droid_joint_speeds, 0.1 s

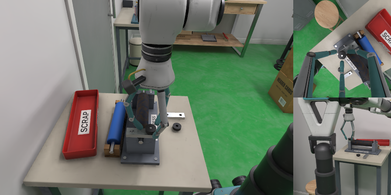R joints 66 30 -76 116 71 -99 158, 497 -39 110, 0 0 -100, 23 -97 0, 41, tips 0 -27 200, 23 14 200, -24 13 200. Torso joints 451. Camera 569 295 468, -14 -79 -60, -99 14 3

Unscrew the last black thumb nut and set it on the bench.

[0.01, -0.01, -0.01, -0.02, 0.01, 0.01, -0.11, 0.83, 0.000, 0.000, 0.000, 0.000, 0.000, 0.000, 0.000, 0.000, 0.000, 0.000]
